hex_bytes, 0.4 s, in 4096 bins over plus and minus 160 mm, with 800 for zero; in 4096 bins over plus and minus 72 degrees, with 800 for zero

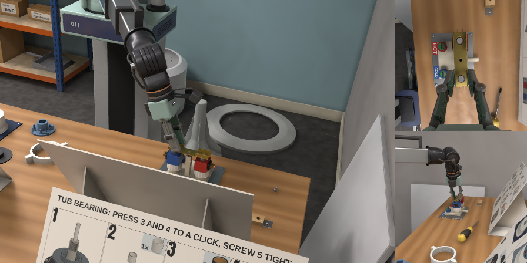R 1 641 1008, 36 93 -11, -29 0 -96, 25. Base. Camera 752, 4 51 86, 100 -8 0

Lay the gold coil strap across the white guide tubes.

7DB804853800800800CE3800800800
